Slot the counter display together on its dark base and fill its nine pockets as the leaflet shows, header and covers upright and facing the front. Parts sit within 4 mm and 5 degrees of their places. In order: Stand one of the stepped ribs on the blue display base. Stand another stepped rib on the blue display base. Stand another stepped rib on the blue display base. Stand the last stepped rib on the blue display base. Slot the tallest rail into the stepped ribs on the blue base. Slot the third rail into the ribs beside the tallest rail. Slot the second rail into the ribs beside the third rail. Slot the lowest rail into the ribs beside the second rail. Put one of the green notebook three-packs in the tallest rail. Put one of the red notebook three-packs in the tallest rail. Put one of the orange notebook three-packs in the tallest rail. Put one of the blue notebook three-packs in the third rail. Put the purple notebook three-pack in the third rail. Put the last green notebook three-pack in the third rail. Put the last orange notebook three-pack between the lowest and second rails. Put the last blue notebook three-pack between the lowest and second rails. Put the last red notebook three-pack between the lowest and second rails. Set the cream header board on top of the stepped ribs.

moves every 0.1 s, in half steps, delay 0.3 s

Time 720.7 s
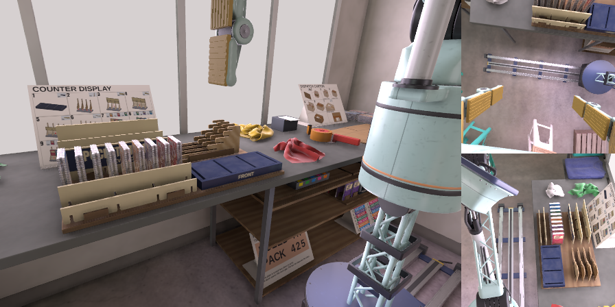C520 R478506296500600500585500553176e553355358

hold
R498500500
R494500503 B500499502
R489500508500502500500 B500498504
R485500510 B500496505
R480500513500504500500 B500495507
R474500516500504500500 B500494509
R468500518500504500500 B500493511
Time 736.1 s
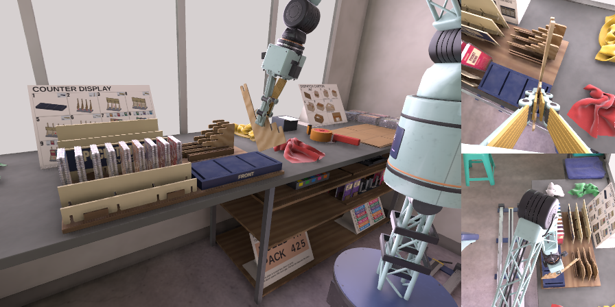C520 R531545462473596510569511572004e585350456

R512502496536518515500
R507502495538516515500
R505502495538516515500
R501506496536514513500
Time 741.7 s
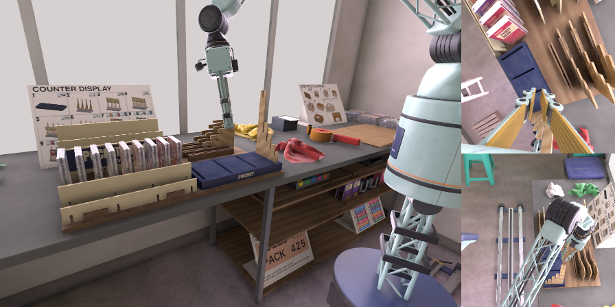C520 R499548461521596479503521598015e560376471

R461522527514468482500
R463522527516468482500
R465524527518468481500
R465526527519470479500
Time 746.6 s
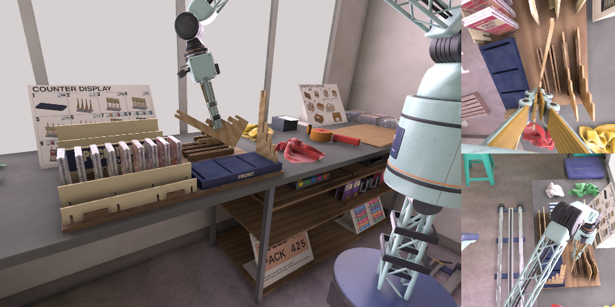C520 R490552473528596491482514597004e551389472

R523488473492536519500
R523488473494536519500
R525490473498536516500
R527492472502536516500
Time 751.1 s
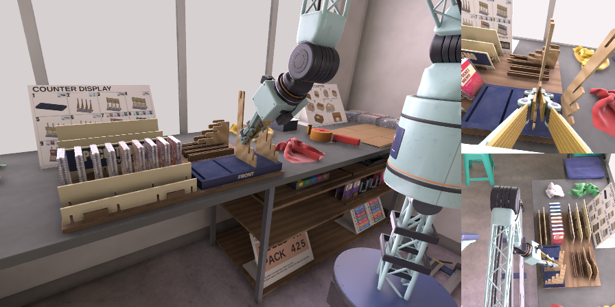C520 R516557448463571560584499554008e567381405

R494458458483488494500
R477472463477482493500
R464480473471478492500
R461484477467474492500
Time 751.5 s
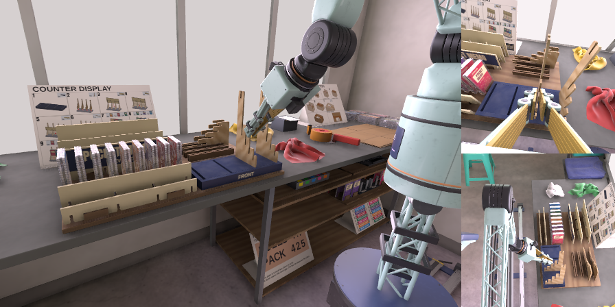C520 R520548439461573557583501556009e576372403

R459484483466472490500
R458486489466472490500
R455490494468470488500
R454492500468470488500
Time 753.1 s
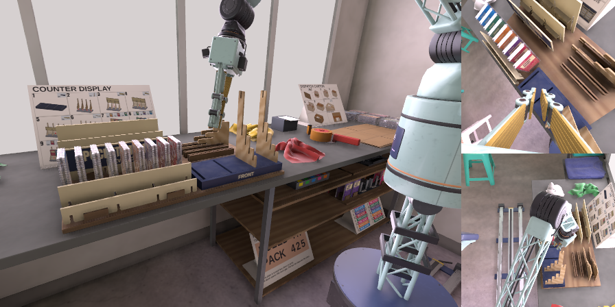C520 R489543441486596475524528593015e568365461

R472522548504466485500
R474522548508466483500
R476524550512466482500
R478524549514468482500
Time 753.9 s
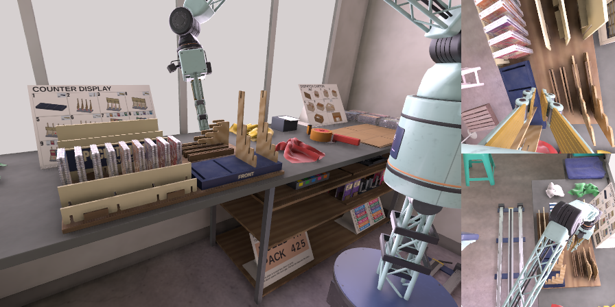C520 R477551461523596481482523596015e548394471

R484526549525474478500
R486526546527476476500
R488526546529476476500
R488524544529478476500
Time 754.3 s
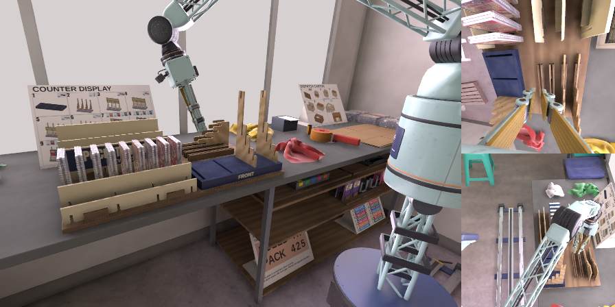C520 R473555472539592498465517592015e539412468

R489522542529480476500
R493522537529484478500
R496520527526488482500
R498512518519492489500
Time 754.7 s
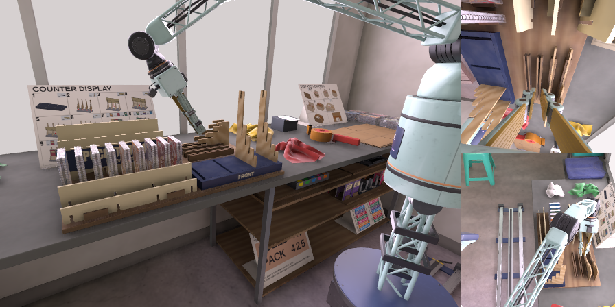C520 R471559481552583520453509588015e531434463

R499506510513494494500
R501502504508496497500
hold
hold
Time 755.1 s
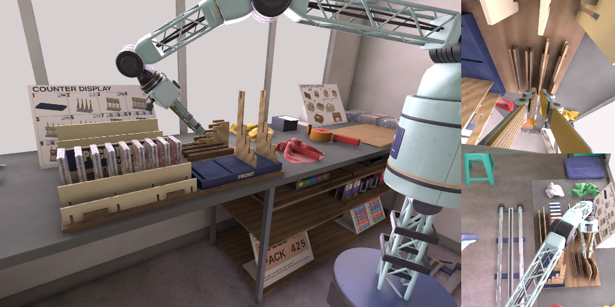C520 R469563487559573535447502585015e527452459

hold
R504508503
R511516509
R522528515
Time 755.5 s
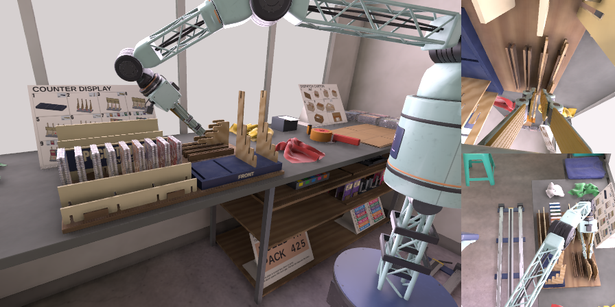C520 R469563488559571538446500584015e527455457

R529534518
R531536520
R528532516
R522522513
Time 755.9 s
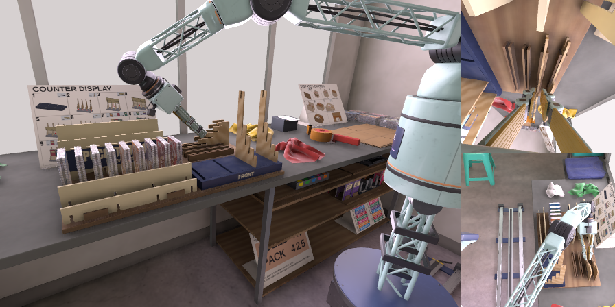C520 R472566490560570539446500584015e527454458

R513514508
hold
hold
hold
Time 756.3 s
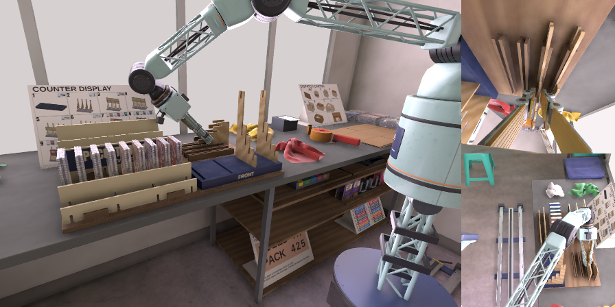C520 R478573493560570539446500584015e527451460

R500500500500500500485
hold
hold
hold
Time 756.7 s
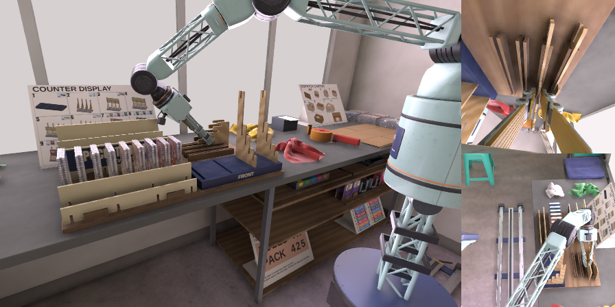C520 R478574494559571539446500584015e527450461

hold
hold
R500496500
R500474500
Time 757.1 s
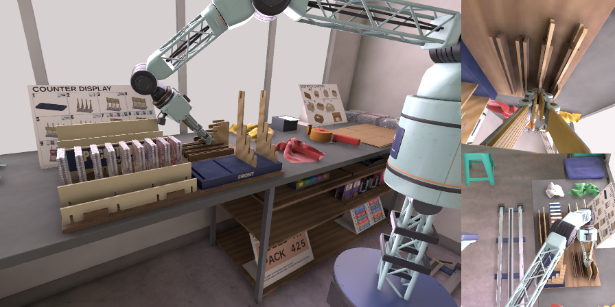C520 R478574494559571539446500584004e527450461

R500450500498502502500
R497438492493506509500
R496444488484510514500
R496458482476514519500
R495468480473518524500
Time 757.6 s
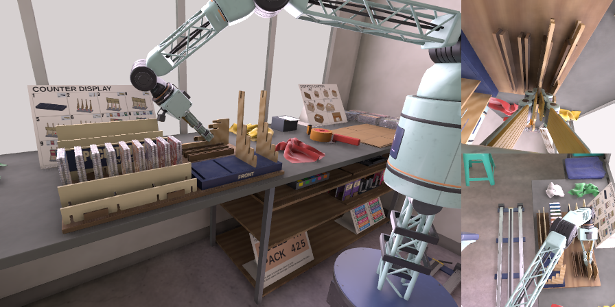C520 R478569494559571539446500584004e528446461

R493474477473520526500
R493474477473522528500
R493474479473524528500
R495474478475524527500
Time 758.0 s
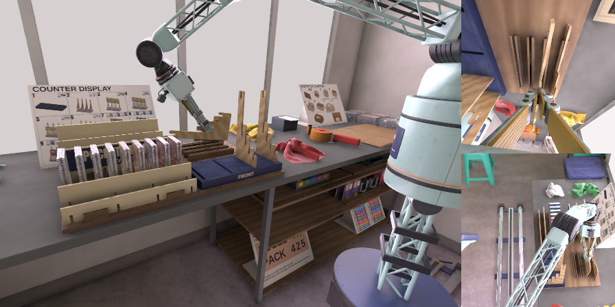C520 R477560490552582525452504588004e533427466

R493476479477526527500
R495478474479526525500
R493478477479528525500
R493478477481530525500
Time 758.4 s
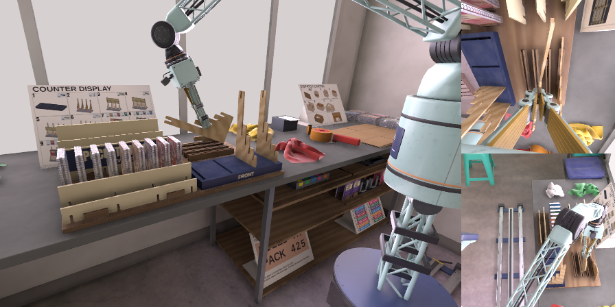C520 R476555486538592504465510593004e540408473

R495478476483530524500
R497480474485530524500
R497482474487532524500
R497482474489534522500
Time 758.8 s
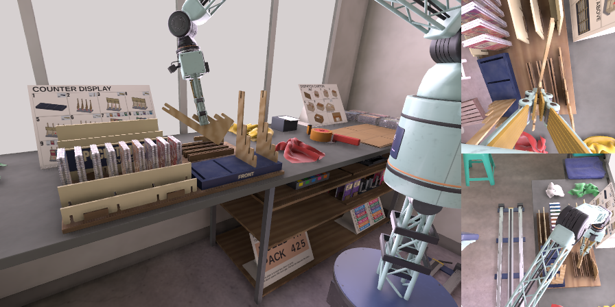C520 R475550481520597487481517597004e549394479

R497484474491534521500
R498486472494534519500
R500486470496534519500
R500486470500534518500
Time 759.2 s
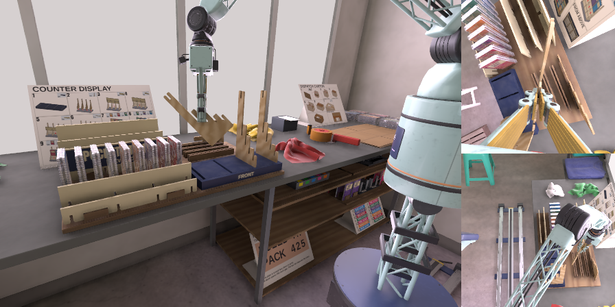C520 R475547475500597476499524597004e557381482

R502488469502534518500
R504490467504534518500
R507492465508534515500
R509492462512534515500
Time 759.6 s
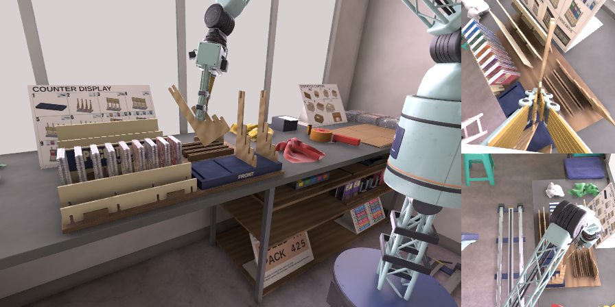C520 R474544469480595476520528594004e564372478

R513494460516534512500
R515496460518532512500
R517500463517528510500
R520508467517524508500
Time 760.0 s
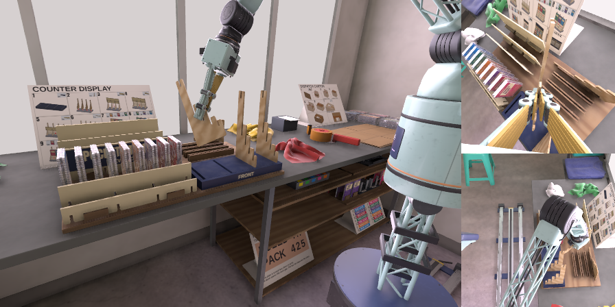C520 R475542462464593487539527588004e569364468

R522508469519524506500
R521504463521526507500
R533510457525528507500
R532508453529528508500
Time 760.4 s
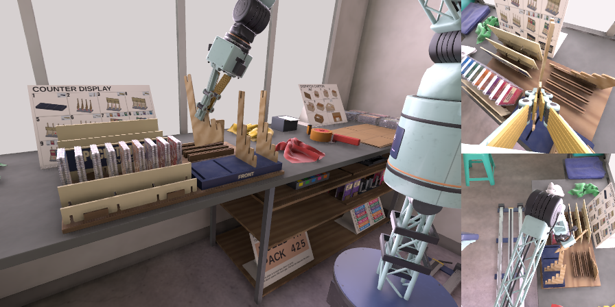C520 R479541455457590506555521581004e572362454

R536510451531528506500
R538510451533528506500
R540512450531528506500
R540518454529526504500
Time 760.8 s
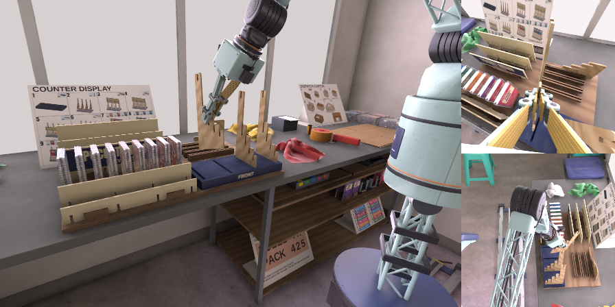C520 R484542448455585527568514572004e572364435

R535524459525522503500
R521534475516514502500
R504538487
R498526498
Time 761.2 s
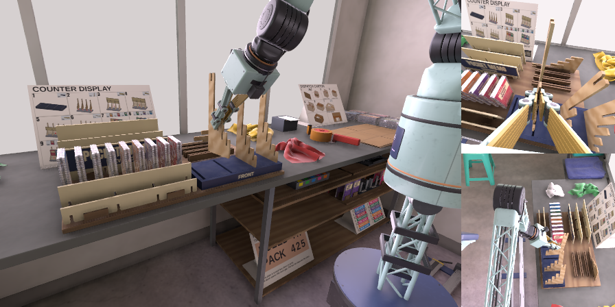C520 R493544439459575552581504559004e571372413

hold
hold
hold
hold
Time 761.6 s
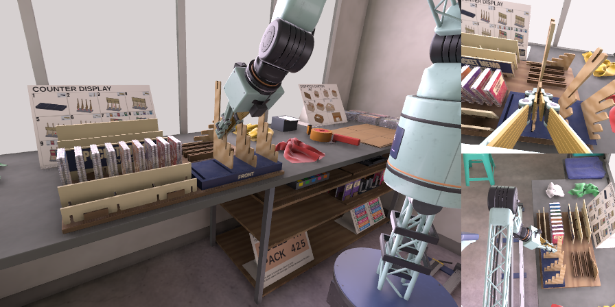C520 R496551436462570560584500554004e568381403

R498500498
R498506498502502498500
R498512498
R498516500
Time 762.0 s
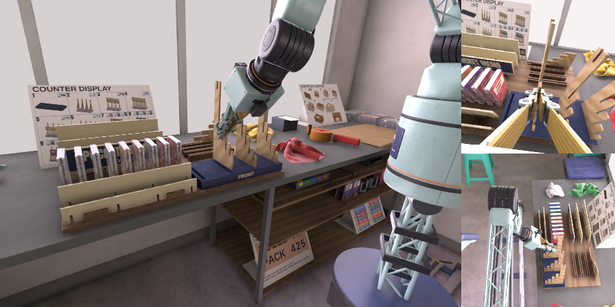C520 R496550435462571559584500554004e568381404

R500520500500500500500
R500524500
R500526500
R500522500
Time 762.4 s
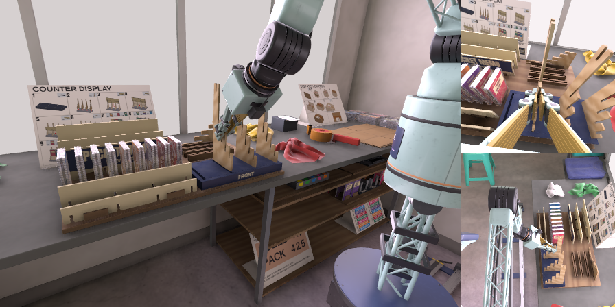C520 R495552435463571560585499553004e567383403

R500516500
R500510500
hold
hold
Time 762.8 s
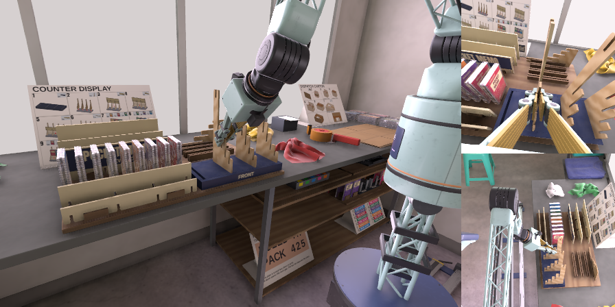C520 R495557435463571560585499553004e564387402

R500502500500500498510
R500502500500500498503
R503498496
R507488489
R513472478
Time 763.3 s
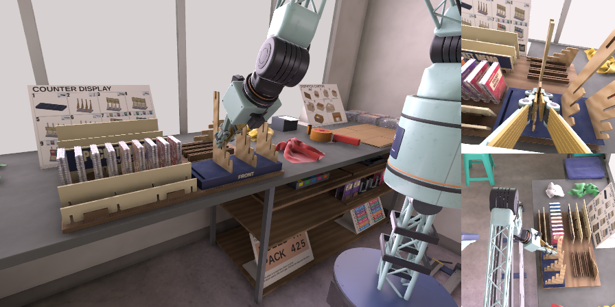C520 R495558435463571560584499553004e564388402

R520460467
R520454457498498500507
R512454452494494499500
R494464456488486498500
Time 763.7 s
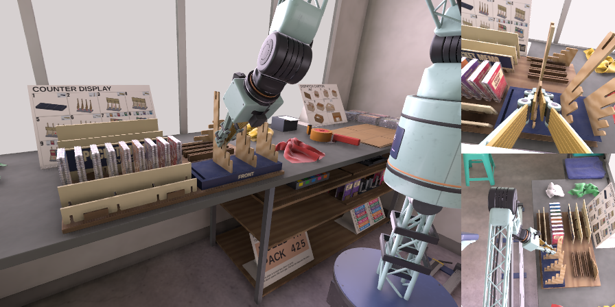C520 R497556433463571560584498553008e566386401

R475476461481476496500
R465486466475470495500
R462490469473468494500
R462490473473468494500
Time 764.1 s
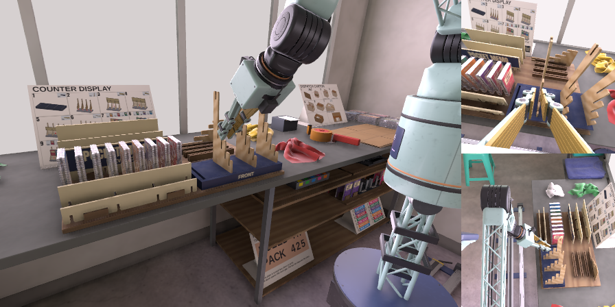C520 R499547424460573555581501558015e574376399

R463490477473466494500
R463490483471466492500
R466490488473466492500
R466490490473466492500
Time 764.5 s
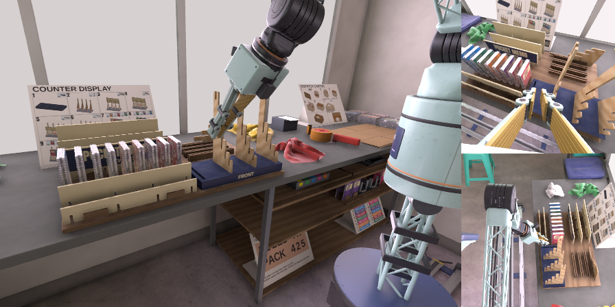C520 R492544417454582534568508573015e577368409

R467490494474466489500
R470492502476468489500
R472492504481472492500
R476492505485476492500
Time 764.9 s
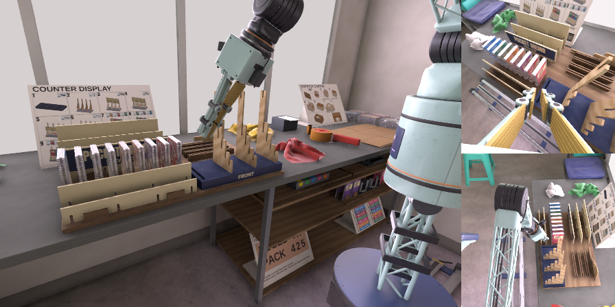C520 R485543414454588509550518585015e576363423

R477490507487476492500
R474494514486472488500
R475496522486468486500
R474498530486464486500
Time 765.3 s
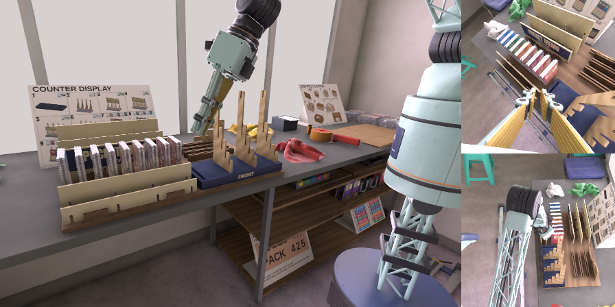C520 R481542414459591490535525590015e573363435

R476498533488462487500
R477502539492462485500
R480506543494464485500
R482508549498464484500
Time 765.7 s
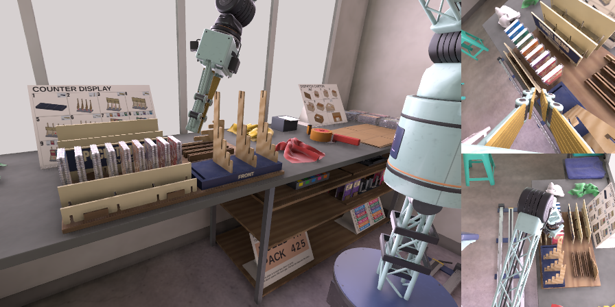C520 R476541418472593476517530594015e568366446

R485510550500464484500
R485512554504464483500
R486514558508466483500
R488516562512468482500
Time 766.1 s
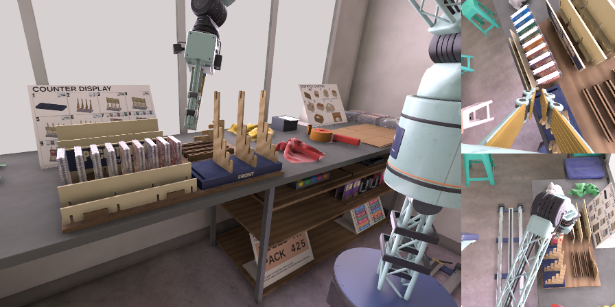C520 R472541426490594467495532595015e560375456

R488518564514468482500
R489520568517470480500
R491522570519470479500
R491524572521472479500
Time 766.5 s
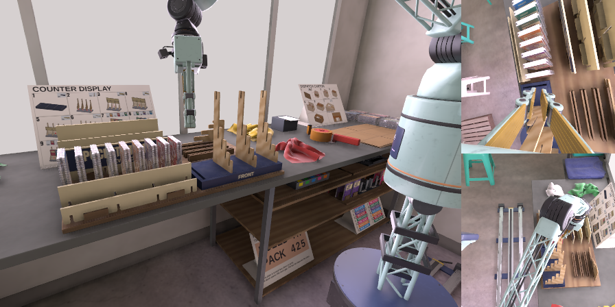C520 R469543438510595472475530592015e552387461

R492526576523474479500
R492528578527478476500
R492530580529478476500
R493534584531480476500
